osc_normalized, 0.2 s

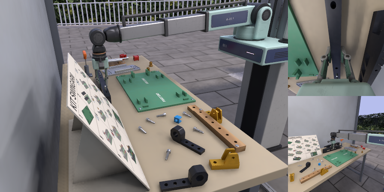R 897 -14 846, 0 0 -100, 100 -3 0, 24. Base. Camera 1010 989 1237, -28 -86 -43, -95 32 -3

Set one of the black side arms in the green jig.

[-0.074, 0.027, 0.138, 0.000, 0.000, 0.000, 1.00, 0.000, 0.000, 0.000]
